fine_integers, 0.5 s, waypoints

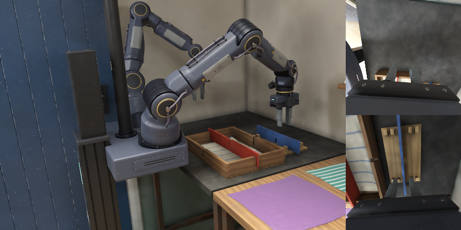R 592 -180 117, 0 0 -100, 100 0 0, 31. L 388 190 192, 0 0 -100, 100 1 0, 32. Base. Camera -278 -1183 523, 35 90 -26, 92 -38 -8
59205,-18019,11658,-22130,-22238,22,3148,38847,18967,19226,22127,22253,-1,3210,0,0,0

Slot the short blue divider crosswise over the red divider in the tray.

59131,-17916,4318,-22208,-22308,-60,3148,38856,18980,19219,22126,22251,-6,3210,-10,-2,-1
